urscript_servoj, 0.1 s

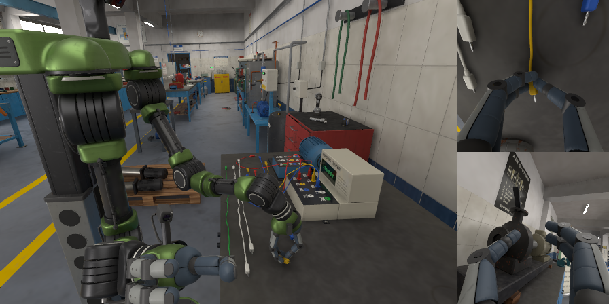R joints 70 -8 136 79 -49 0, 338 -611 1340, 43 -69 58, -90 -35 26, 40, tips 0 -29 145, 12 28 147, -12 28 146. L joints -46 34 72 -24 -75 -134, 551 -220 969, -1 -8 -100, 100 -3 -1, 0, tips 0 9 142, 12 -1 143, -12 -11 147. Torso joints 682. Base. Camera 364 -784 1531, 4 94 -35, 100 -5 -3
servoj([1.2138, -0.1455, 2.3812, 1.3728, -0.8633, -0.0013]) # right
rq_move(173) # right
set_thumb([0.000, -0.029, 0.145]) # right
set_index([0.012, 0.028, 0.147]) # right
set_middle([-0.012, 0.028, 0.146]) # right
servoj([-0.8067, 0.5931, 1.2600, -0.4265, -1.3013, -2.3419]) # left
rq_move(255) # left
set_thumb([0.000, 0.009, 0.142]) # left
set_index([0.012, -0.001, 0.143]) # left
set_middle([-0.012, -0.011, 0.147]) # left
set_torso([0.682])
set_base([0.000, 0.000, 0.0000])

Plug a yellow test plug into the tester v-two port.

set_index([0.012, 0.029, 0.147]) # right
servoj([-0.8066, 0.5952, 1.2530, -0.4263, -1.3015, -2.3437]) # left
set_thumb([0.000, -0.010, 0.132]) # left
set_index([0.012, 0.001, 0.143]) # left
set_middle([-0.012, 0.018, 0.129]) # left
